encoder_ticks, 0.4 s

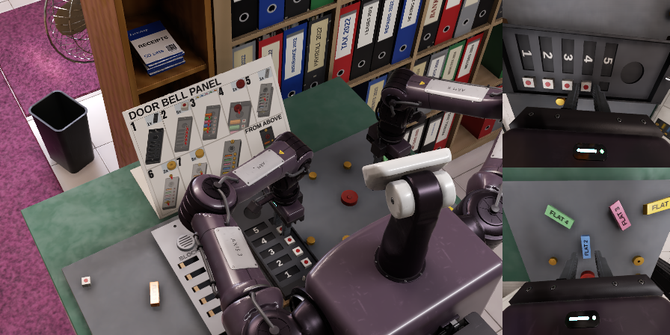R joints 104 65 -121 94 -71 4 25, 472 -394 81, 0 0 -100, -100 -5 0, 33. L joints 92 -7 -112 70 -69 9 76, 475 -81 54, 0 0 -100, 100 -3 0, 26. Torso joints 811. Base. Camera -306 503 1441, 54 -34 -77, -54 -84 0
3232,2786,672,3116,1239,2097,2337,33,3096,1973,769,2846,1261,2151,2914,26,811,0,0,2048

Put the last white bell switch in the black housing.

3231,2785,672,3116,1239,2096,2338,33,3130,2047,788,2911,1243,2159,2891,33,811,0,0,2048
